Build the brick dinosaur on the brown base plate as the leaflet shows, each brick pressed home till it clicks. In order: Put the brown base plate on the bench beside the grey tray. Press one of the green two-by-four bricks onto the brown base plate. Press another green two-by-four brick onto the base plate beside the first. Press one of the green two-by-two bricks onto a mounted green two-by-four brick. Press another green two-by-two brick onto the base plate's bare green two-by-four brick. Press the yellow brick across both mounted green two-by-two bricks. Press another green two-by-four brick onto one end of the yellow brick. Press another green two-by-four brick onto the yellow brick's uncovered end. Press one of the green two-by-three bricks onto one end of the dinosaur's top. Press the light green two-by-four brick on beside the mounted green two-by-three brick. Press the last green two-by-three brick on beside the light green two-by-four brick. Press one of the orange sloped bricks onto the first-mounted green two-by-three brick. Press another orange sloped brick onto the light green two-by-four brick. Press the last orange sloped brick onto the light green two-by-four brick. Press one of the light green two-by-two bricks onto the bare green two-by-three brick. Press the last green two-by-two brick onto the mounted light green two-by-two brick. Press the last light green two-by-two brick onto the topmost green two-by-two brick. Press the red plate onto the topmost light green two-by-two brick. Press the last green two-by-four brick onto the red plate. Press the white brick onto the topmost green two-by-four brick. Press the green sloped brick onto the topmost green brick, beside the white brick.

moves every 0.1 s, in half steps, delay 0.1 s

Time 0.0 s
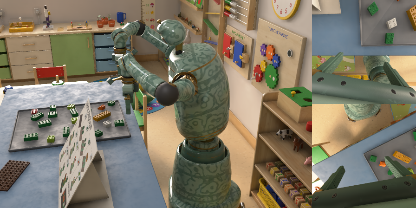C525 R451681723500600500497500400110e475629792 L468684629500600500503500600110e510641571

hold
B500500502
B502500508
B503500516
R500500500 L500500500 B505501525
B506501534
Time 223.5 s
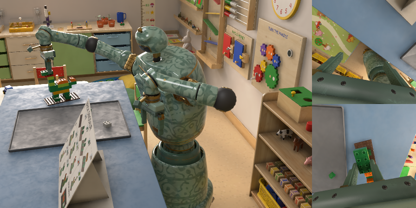C525 R347679732500600499450501587031e406647768 L494684579500600500443500582110e563641557

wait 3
R500498500499500501500
R499498499
hold
hold
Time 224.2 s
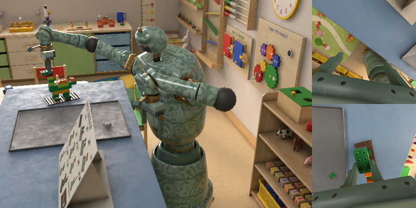C525 R347679731499600498450501587031e406647768 L494684579500600500443500582110e563641557

R503500503
hold
R503500500
R501502496
R501512499
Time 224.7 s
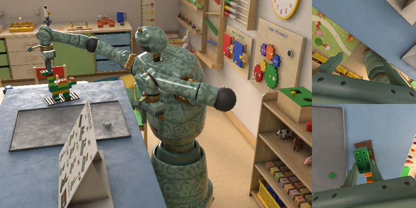C525 R347679731499600498450501587031e406648769 L494684579500600500443500582110e563641557

R499520501
R499526504
R499528504
hold
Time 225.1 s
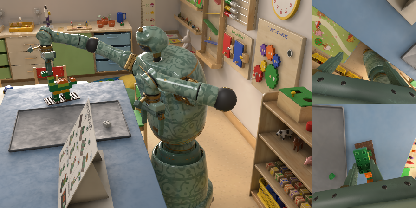C525 R348680731498600498450500587031e407649769 L495684579499600500443500582110e563641557

hold
R499512504
R499500504
R500498503
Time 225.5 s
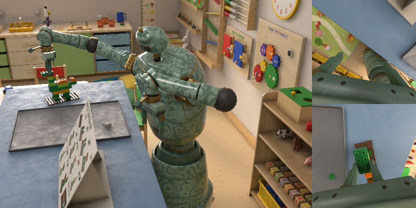C525 R347680731499600498450501587031e407649769 L494684579500600500443500582110e563641557

hold
R501498501
hold
R500498500500498500514
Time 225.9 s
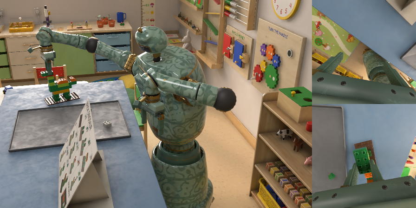C525 R347680732499600498450501587031e407648769 L494684579500600500443500582110e563641557

hold
R501498501500500500500
hold
R501496501
R501480499
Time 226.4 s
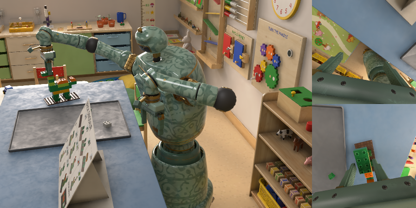C525 R347680732499600498450501587045e407648769 L494684579500600500443500582110e563641557

R505462494
R525460479
R545472463500498500500
R565488445500496500500
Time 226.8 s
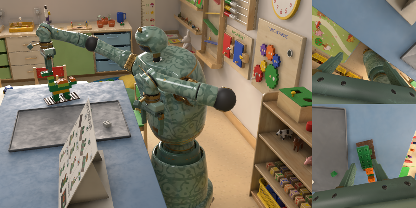C525 R351673729499600498450501587045e407645768 L494684579500600500443500582110e563641557

R577500435501496499500
R583516432
R582528429501496499500
R581536431
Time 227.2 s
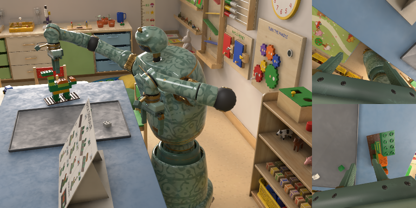C525 R366674715498600499448500585045e407648770 L494684579500600500443500582110e563641557

R581538431500496497500
R581538431
R581538431500496497500
R581540431
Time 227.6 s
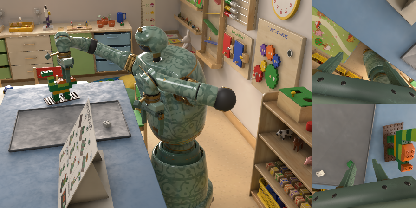C525 R382682701499600499446500584045e404651766 L494684579500600500443500582110e563641557

R578540431500496500500
R578542431
R578542431499496499500
R578542431500496497500
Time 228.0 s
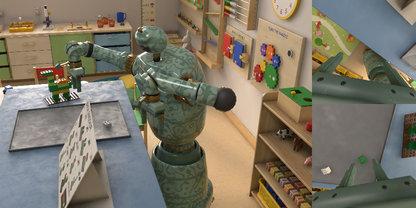C525 R399691686499600500444499583045e398654756 L494684579500600500443500582110e563641557

R578544431
R578544431500498500500
R578546431499496499500
R578546431499496499500
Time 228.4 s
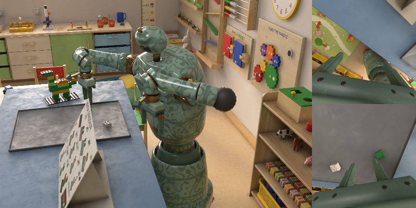C525 R415700672499600500442499581045e393658738 L494684579500600500443500582110e563641557

R577546432499496499500
R574544435
R566542441500498500500
R554534451500498500500
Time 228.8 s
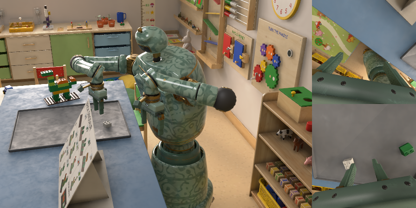C525 R430709659500600500440500580045e393664718 L494684579500600500443500582110e563641557

R541524465499498499500
R523514481499498499500
hold
hold
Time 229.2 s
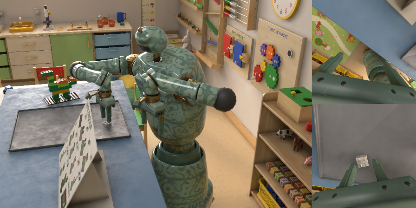C525 R437714652500600500439500579045e394666710 L494684579500600500443500582110e563641557

hold
hold
R503510500
R504520498500502500500
R504526498
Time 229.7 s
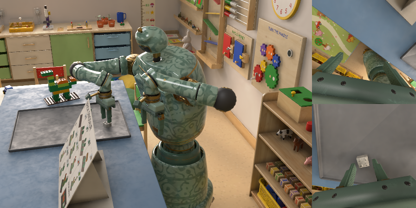C525 R438715652500600500439500579045e394668710 L494684579500600500443500582110e563641557

R501524499
hold
R500504500
hold
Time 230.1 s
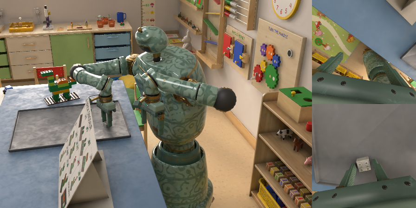C525 R438719652500600500439500579045e394670710 L494684579500600500443500582110e563641557

R501500501500500500460
R501498501500500500460
R501498501500500500460
R500498500500500500490
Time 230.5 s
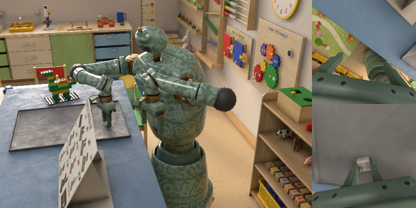C525 R438719652500600500439500579031e394670710 L494684579500600500443500582110e563641557

R500486500500500500490
R500466503500500500490
R486450515
R464446535500502500500
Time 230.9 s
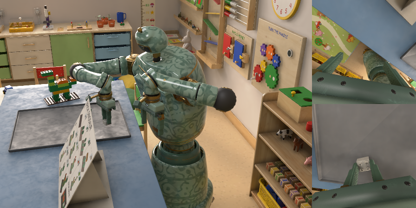C525 R437713653500600500439500579031e394666711 L494684579500600500443500582110e563641557

R444446554
R434450565500502500500
R429452568500504500500
R427454569
